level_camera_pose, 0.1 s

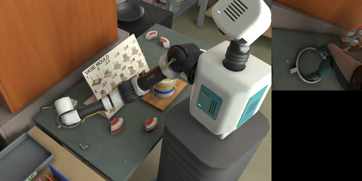R -354 1118 888, 0 100 0, -14 0 99, 88, tips 15 -5 124, 24 98 125, 6 99 125, -10 40 66, -22 39 60. Base. Camera 1148, 0 72 69, 100 0 0
R412779472500600500486500599088t500500500i500500500m500500500r500500500l500500500 B500500500

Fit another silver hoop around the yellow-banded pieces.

R411784472500600500485500599094t500495500i500505500m500506500l501500500
